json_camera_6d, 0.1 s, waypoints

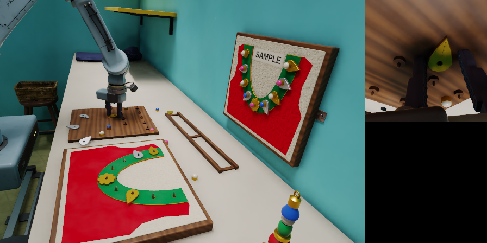R -249 -29 897, -9 90 42, -95 -20 23, 34. Base. Camera 385, 8 -91 -41
{"arm": {"position": [-0.249, -0.029, 0.897], "rotation": [-0.290, 0.379, -0.879, -0.953, -0.201, 0.228], "gripper": 0.034}, "base": [0.000, 0.000, 0.000]}

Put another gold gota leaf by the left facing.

{"arm": {"position": [-0.249, -0.029, 0.897], "rotation": [-0.294, 0.379, -0.877, -0.951, -0.203, 0.232], "gripper": 0.021}, "base": [0.000, 0.000, 0.000]}
